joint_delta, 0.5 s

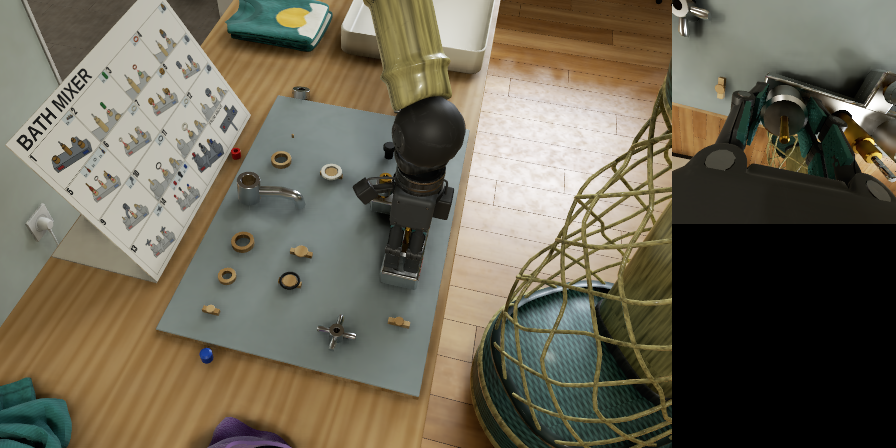R joints 107 20 44 117 -95 -48 124, 586 -23 82, 2 -1 -100, -52 -85 0, 48. Torso joints 816. Camera 845 462 797, -18 -60 -78, -96 29 0

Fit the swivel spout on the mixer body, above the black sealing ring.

R501500500501500500501510
